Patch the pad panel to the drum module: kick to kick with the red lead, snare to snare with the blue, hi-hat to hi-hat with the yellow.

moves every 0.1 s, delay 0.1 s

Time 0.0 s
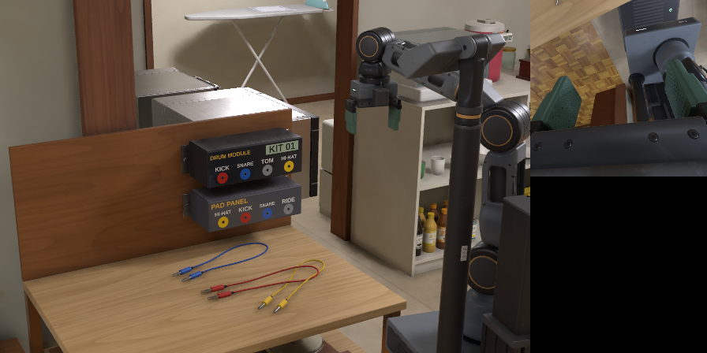C519 R561630720500600501596500528094e624616675

hold
B500500502
B498500507
B496500515
B494500524
B493500531
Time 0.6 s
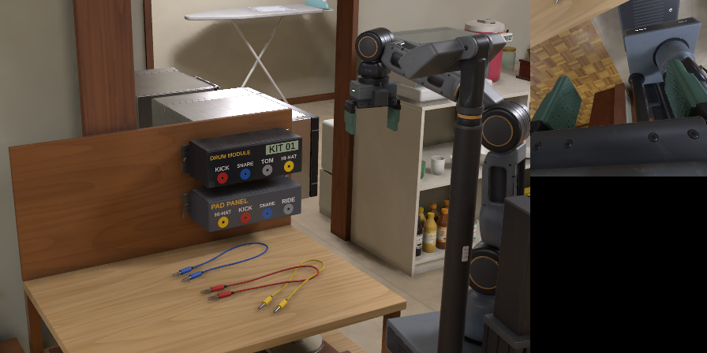C519 R560630718500600501595500530094e624616674

B491500538
R500500499 B489500544
B487499551
B486499557
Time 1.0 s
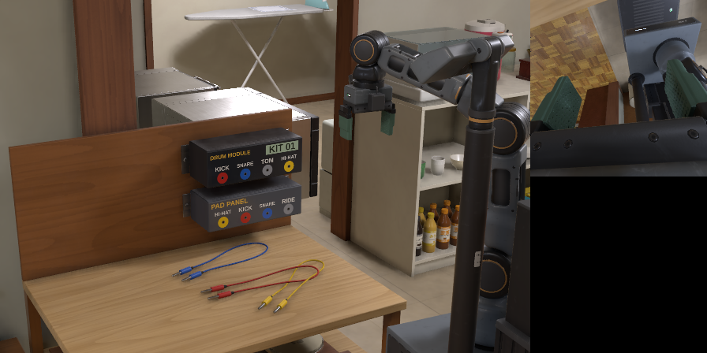C519 R556630707500600501592500540094e623616670

B485499563
B484499565
R500500500 B482499571
B481499575
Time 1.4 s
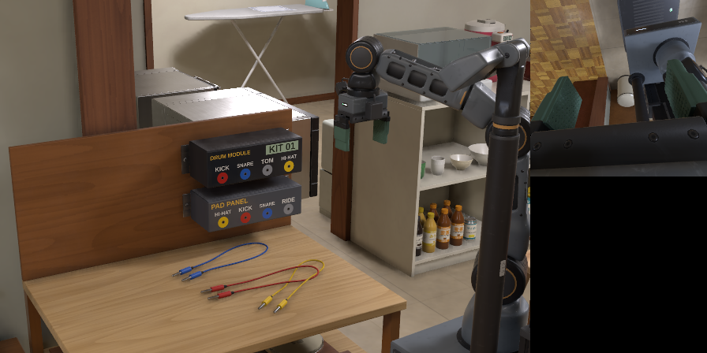C519 R551630687500600501583500556094e624616663

B480498579
B480498581
B479498584
B479498585
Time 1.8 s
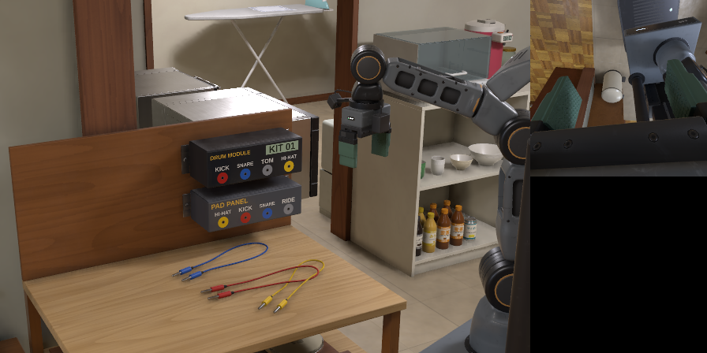C519 R550630660500600501568500573094e627616654

B479498587
B479498587
B479498584
B479498583
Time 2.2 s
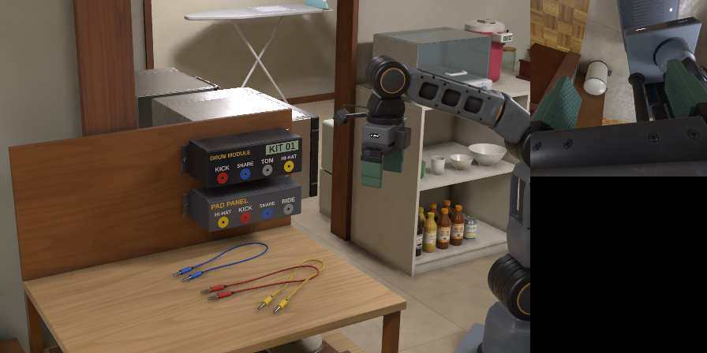C519 R556630632499600501547500588094e632616645

B480498581
B480498579
B481498575
B482498572
